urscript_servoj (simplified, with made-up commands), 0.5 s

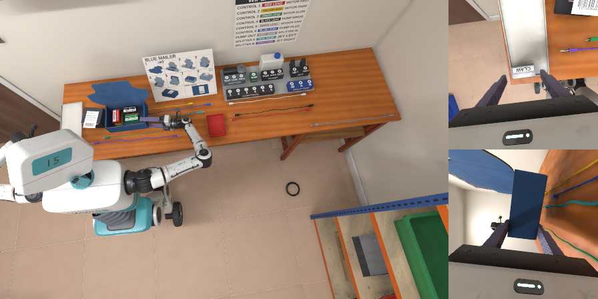R joints 48 66 -73 89 -5 60 -24, 459 -168 914, 15 99 -2, -1 -2 -100, 73. L joints 110 87 -103 133 -90 90 -129, 335 349 898, 11 1 -99, 8 -100 0, 93. Torso joints 301. Base. Camera -200 -592 2217, 32 -3 -95, -10 -100 0
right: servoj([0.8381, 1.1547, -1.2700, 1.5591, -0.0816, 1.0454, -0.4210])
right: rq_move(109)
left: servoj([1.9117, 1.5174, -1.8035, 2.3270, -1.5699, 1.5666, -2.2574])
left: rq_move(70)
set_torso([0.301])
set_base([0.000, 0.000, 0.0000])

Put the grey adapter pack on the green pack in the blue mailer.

right: servoj([0.8311, 1.1511, -1.2658, 1.5546, -0.0712, 1.0522, -0.4346])
right: rq_move(128)
left: servoj([1.8357, 1.5189, -1.8468, 2.3295, -1.6533, 1.4878, -2.2605])
set_base([0.000, 0.000, 0.0003])
